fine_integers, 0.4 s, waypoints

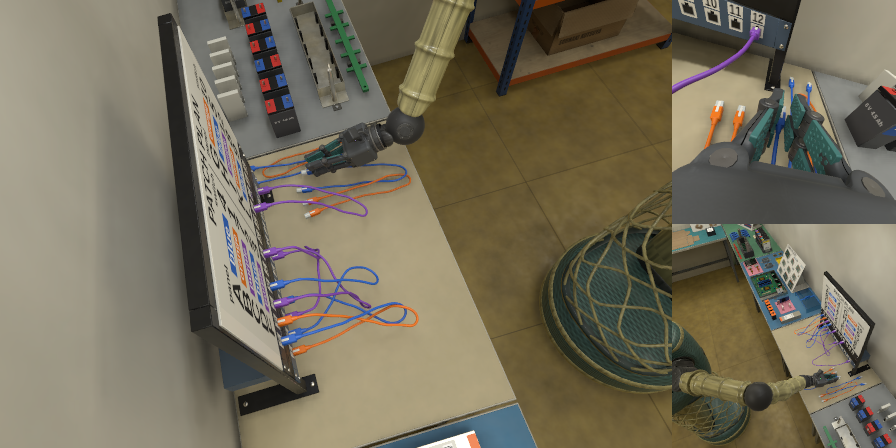R 848 -585 888, 90 -28 -35, -30 -95 0, 13. Base. Camera 981 39 1757, -11 -46 -88, -89 43 -12
84766,-58459,88838,24161,-3699,16842,1252,0,0,0

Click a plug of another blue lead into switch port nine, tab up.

78505,-54179,95276,25307,-1208,17682,0,1,0,2
